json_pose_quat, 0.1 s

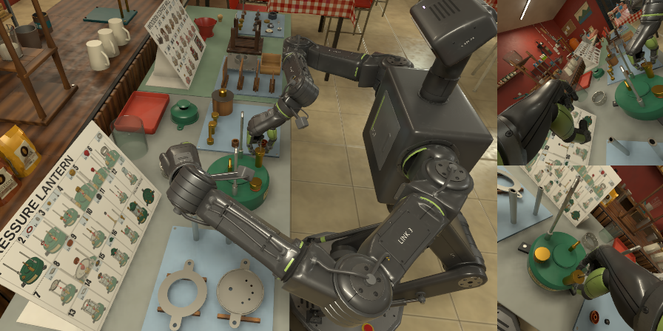R 409 -45 127, -1 0 -100, 98 17 -1, 14, tips 12 26 125, 18 66 126, 7 44 73, -10 42 64, -22 40 58. L 563 191 245, 14 -34 -93, -37 85 -37, 28, tips 16 -17 107, 16 -76 108, 6 -44 74, -10 -40 66, -21 -39 59. Base. Camera 408 705 808, 3 -71 -71, -99 -9 5
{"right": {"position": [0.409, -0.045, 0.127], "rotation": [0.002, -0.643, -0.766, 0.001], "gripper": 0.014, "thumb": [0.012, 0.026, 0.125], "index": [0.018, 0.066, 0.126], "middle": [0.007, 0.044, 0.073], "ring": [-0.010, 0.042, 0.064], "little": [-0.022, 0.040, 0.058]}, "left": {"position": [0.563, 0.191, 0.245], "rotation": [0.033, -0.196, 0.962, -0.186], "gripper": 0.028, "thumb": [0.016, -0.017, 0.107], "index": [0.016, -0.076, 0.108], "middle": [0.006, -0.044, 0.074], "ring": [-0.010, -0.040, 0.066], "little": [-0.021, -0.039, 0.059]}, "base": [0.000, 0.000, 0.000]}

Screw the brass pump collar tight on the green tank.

{"right": {"position": [0.409, -0.044, 0.128], "gripper": 0.000, "thumb": [0.019, 0.032, 0.123], "index": [0.016, 0.060, 0.124], "middle": [0.007, 0.044, 0.072], "little": [-0.021, 0.040, 0.057]}, "left": {"position": [0.563, 0.191, 0.246], "rotation": [0.034, -0.197, 0.962, -0.185], "little": [-0.022, -0.039, 0.060]}}
